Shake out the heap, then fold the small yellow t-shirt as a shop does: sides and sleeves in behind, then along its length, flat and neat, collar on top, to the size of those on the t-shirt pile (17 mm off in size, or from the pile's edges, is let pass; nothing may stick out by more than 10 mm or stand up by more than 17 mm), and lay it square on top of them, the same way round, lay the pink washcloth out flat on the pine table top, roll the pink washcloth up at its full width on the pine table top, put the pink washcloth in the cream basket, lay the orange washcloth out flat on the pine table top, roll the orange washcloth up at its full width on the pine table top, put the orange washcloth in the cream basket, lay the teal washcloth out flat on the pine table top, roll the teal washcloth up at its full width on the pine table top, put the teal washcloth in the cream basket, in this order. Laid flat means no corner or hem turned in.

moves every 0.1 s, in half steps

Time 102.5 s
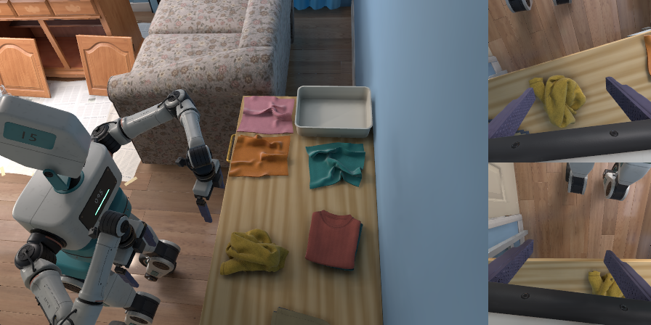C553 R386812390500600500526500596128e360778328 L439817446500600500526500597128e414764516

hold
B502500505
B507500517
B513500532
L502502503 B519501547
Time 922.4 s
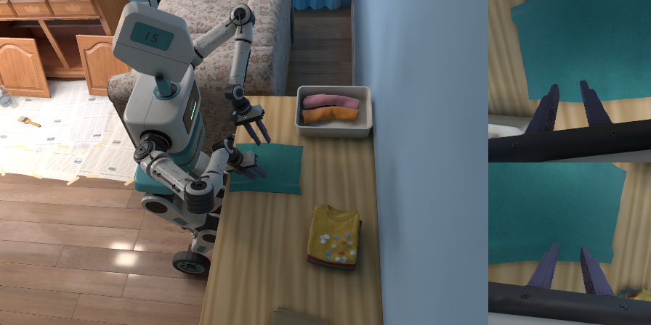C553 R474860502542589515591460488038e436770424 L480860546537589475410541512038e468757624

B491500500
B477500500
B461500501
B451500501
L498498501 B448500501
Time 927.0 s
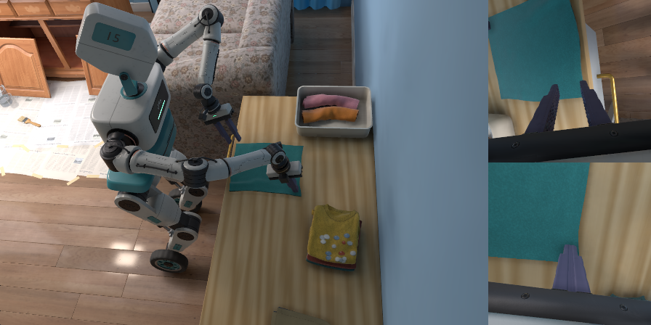C553 R510874493527596504596474487000e427787459 L448860551537589475410541512038e436757628

hold
R496488501
R488476501498500501500
R481472501
R469478505
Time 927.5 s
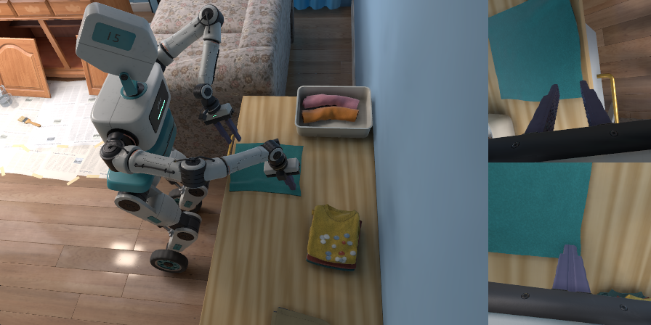C553 R507869493526596503596474487000e426784456 L448860551537589475410541512038e436757628

R454482508
R439484511
R429488514e476460463
R423492513
R423494513
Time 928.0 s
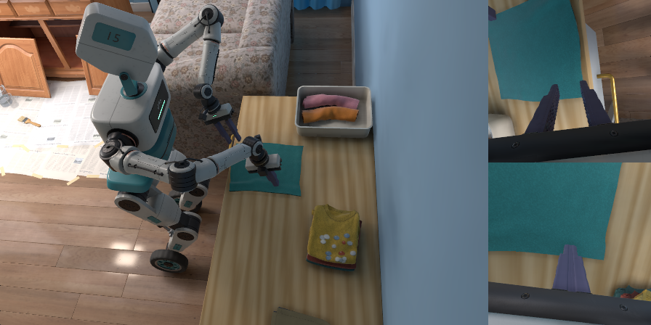C553 R491866496527596503596474487000e421774447 L448860551537589475410541512038e436757628

R424496515
R426500513
R428502512
R428502512
R426502513
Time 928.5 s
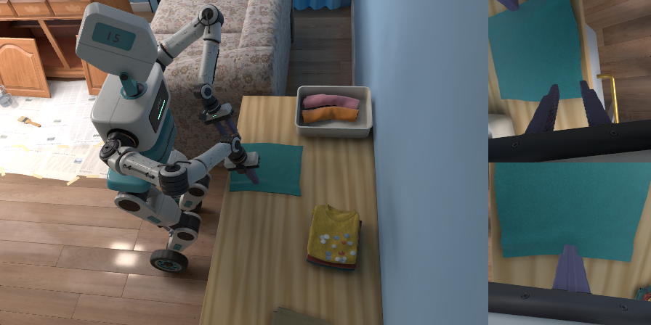C553 R471865500527596503596474487000e415770440 L448860551537589475410541512038e436757628

R428504512e489486491
R430506513e492486496
R435506512
R437510508
R445520505
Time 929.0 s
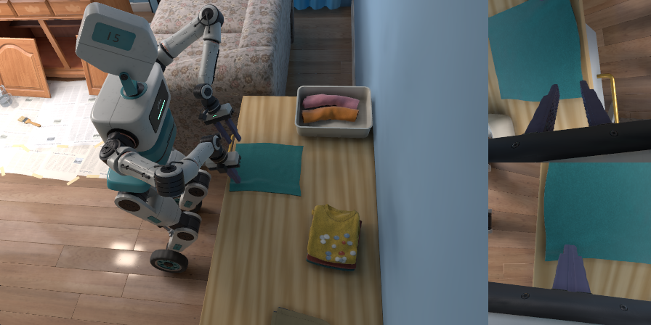C553 R450867503527596503596474487000e413767438 L448860551537589475410541512038e436757628

R455530505
R473532500
R489526495
R498516494
hold
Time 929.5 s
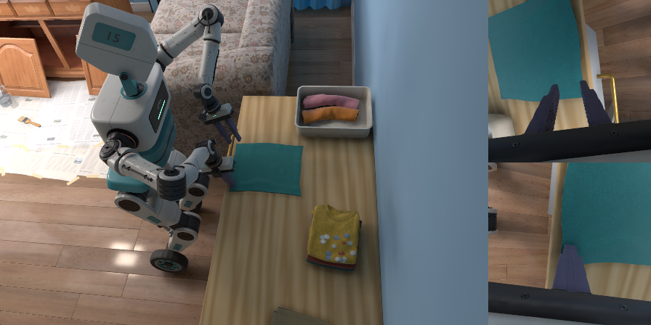C553 R445874503526596503596474487000e414771437 L448860551537589475410541512038e436757628

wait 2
R502502499500498500500
R500502497
R502502496
R502502496
hold
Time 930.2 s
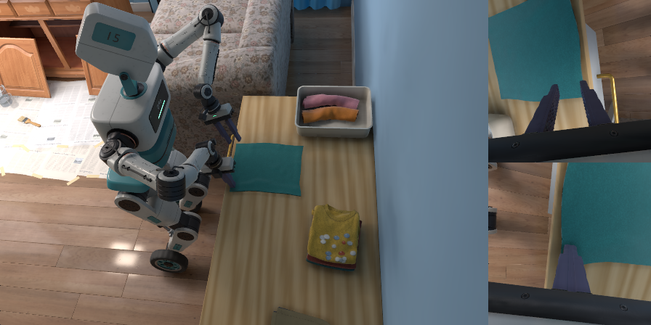C553 R446874502526596503596474488000e413771436 L448860551537589475410541512038e436757628

R500502497
hold
hold
R499492498
R499484498502500499500
R498476504504500495500e487484489
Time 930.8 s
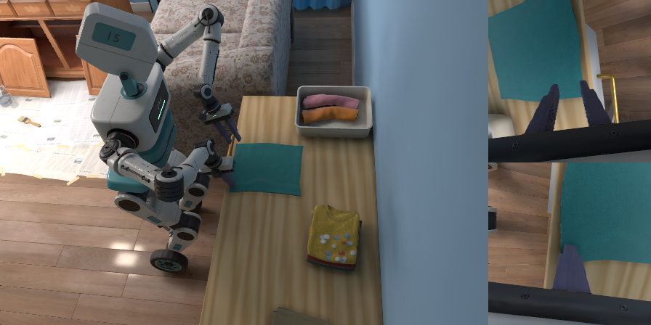C553 R446871502527596504596474487000e412770435 L448860551537589475410541512038e436757628

R494472509507498490500e483486487
R489474515510496483500
R482478520513496481500
R480486520510496483500
R483492517508496487500
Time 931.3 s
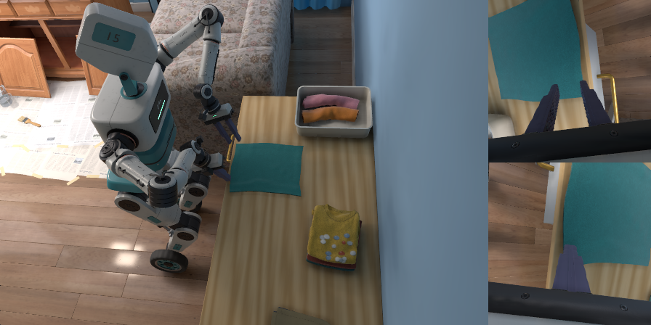C553 R442865506541590514591461488000e408770431 L448860551537589475410541512038e436757628

R493496510
R498498504
hold
hold
R500500500500500500538
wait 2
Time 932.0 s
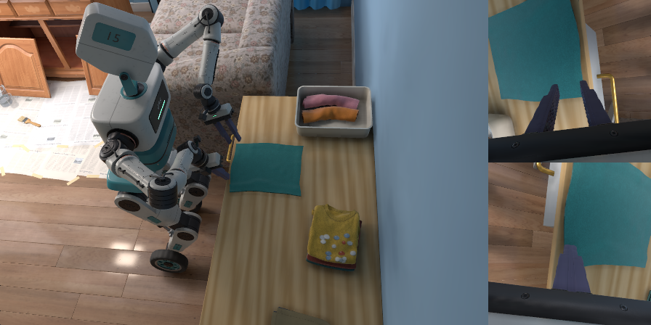C553 R441865507542589515590459488004e407771430 L448860551537589475410541512038e436757628

hold
hold
hold
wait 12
R500502500502500499511 L497504500499500498507
R500504500500500497500 L496510498
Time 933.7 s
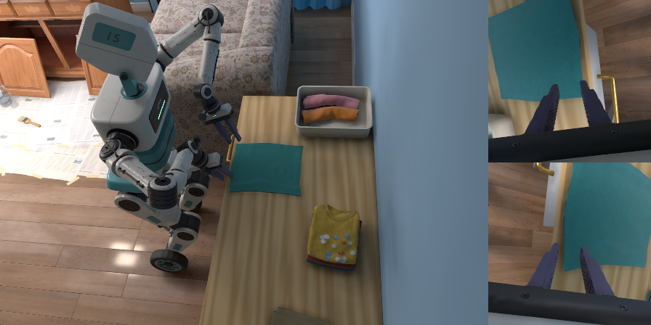C553 R441865507543589515590459487038e407772430 L448860551538589475410541512038e436757628

R499506498499500496500 L496514498499500496500
R499508498500498493500 L496518498500500493500
R500512497500498493500 L493522497498502494500
R499514498500500493500 L495524496497502492500e516540498
R500516500500500493500 L498524497497500492500e516548498
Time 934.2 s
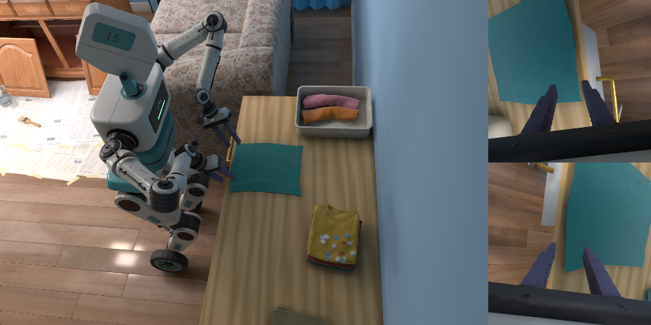C553 R441868507548587515588454488049e408776429 L447865550542587473412546512045e440765627

R502516499500500493500e502534496 L498524497497500492500e513550498
R502518499500500490500e500540493 L498524497499500491500e514550502
R502518499500500490500e498540494 L499524498499500491500e511550502
R503518500500500493500e498540494 L502522499497502492500e505544504
R503518500500500493500e495538493 L502524499498502494500e504544509
